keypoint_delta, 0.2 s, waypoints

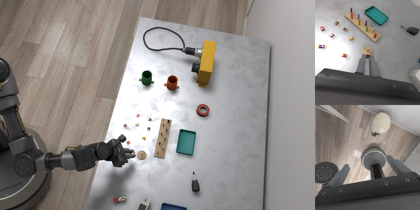R -600 1284 361, 0 100 0, -92 0 -40, 110. L -18 1497 592, 64 72 26, 38 0 -93, 12. Camera 1559, 6 87 49, 100 -6 0

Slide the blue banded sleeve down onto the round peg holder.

R500500500 L513502505495501512503500490
